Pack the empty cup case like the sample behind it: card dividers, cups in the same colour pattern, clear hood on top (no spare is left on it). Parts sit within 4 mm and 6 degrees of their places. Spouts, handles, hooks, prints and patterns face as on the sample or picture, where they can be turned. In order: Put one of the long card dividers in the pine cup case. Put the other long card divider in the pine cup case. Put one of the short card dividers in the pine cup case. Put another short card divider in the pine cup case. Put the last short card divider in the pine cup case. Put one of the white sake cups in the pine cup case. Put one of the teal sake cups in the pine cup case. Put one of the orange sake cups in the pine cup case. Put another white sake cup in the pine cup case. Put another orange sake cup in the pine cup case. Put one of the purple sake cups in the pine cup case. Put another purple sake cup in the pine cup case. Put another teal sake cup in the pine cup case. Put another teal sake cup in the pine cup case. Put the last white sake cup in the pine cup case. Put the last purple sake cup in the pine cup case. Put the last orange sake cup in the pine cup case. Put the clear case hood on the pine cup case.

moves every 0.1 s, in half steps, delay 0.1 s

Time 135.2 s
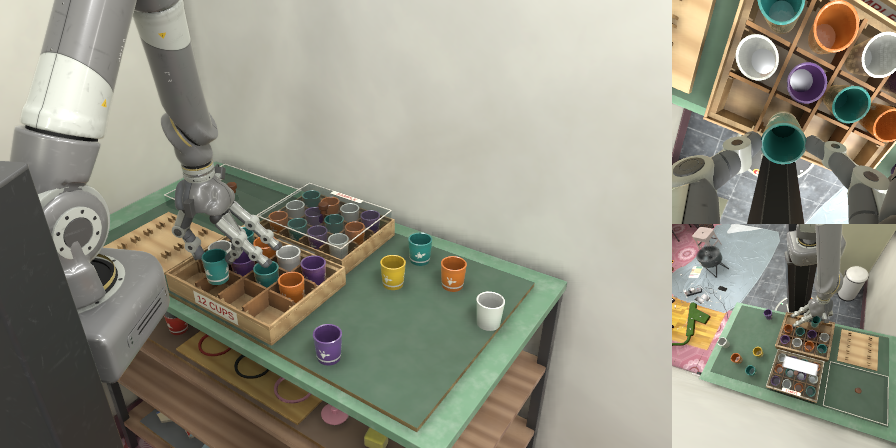C531 R429674513501600500596499473048t500463676i530626656m500534679r470627655e429517468

R500534500
R500538502
R502534500
R500526498
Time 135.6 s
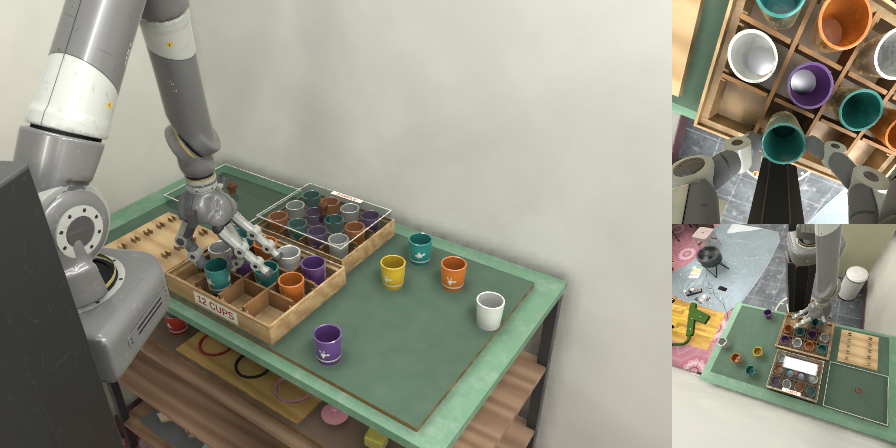C531 R429681514501600500596499473048t500463676i530626656m500534679r470627655e429520473

R500518500
R500510502
R500506500
hold
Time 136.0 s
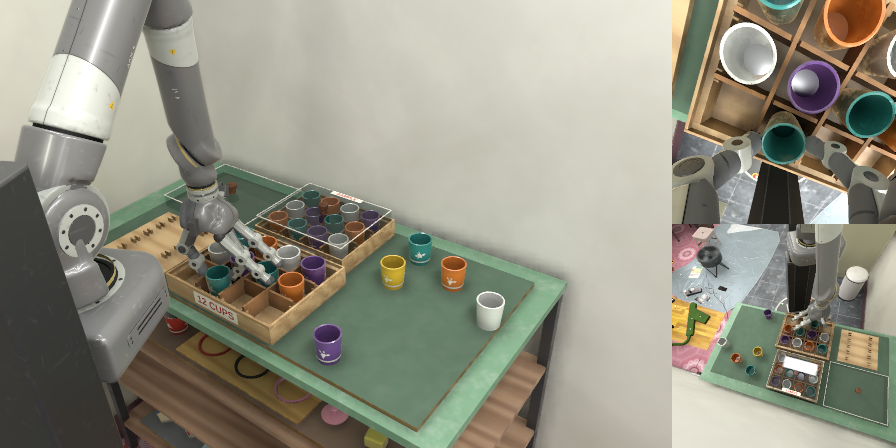C531 R429685513501600500596499473048t500463676i530626656m500534679r470627655e429523478

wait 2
R500500500t500500499m500499500
Rt500501500m500499500r500501500
Rt500499500m500501500
R500498500t500498500m500503500
R500488500t500496500m500504500
